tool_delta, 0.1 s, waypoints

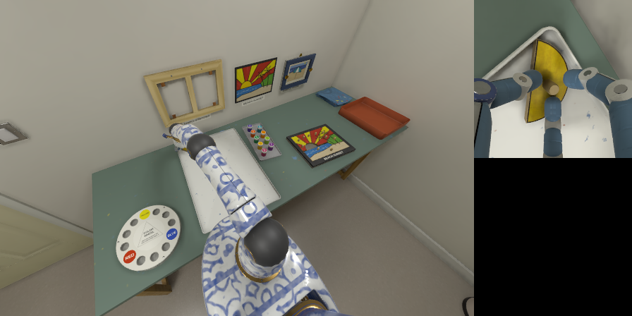R -340 765 722, -18 88 43, 66 -22 72, 25, tips 0 -21 146, 18 10 147, -18 10 147. Base. Head -29 51. Camera 800, 0 78 63, 100 0 0

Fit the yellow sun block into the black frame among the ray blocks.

R499499502500500500491t500504500i495497500m505498500 B500501500 E502496
